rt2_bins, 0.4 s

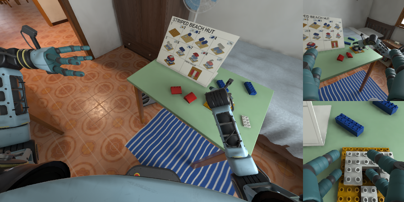R 538 -304 782, 62 -45 -64, -59 -81 0, 43, tips 19 -30 131, 19 29 131, -19 30 131, -19 -29 131. L 431 281 1030, 29 -95 -13, -93 -31 21, 112, tips 19 66 131, 19 -66 131, -19 -66 131, -19 66 131. Base. Camera 125 10 1260, 58 7 -81, 12 -99 0

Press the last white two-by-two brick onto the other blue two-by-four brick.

0 128 128 142 128 128 128 157 128 128 128 128 128 128 128 128 128 128 128 128 128 128 128 128 128 128 0 128 128 128 128 128 128 128 128 128 128 128 128 128 128 128
